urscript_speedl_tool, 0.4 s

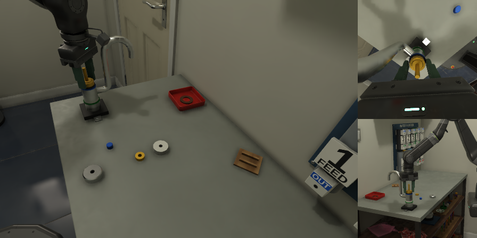R -262 359 570, 0 100 0, -21 0 -98, 44. Base. Camera 481, 5 66 75, 100 -7 0

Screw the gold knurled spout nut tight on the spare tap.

speedl(in_tool([0.002, 0.000, -0.001, 0.01, 0.00, -2.21]), a=5)
rq_move(133)
set_base([0.000, 0.000, 0.000])
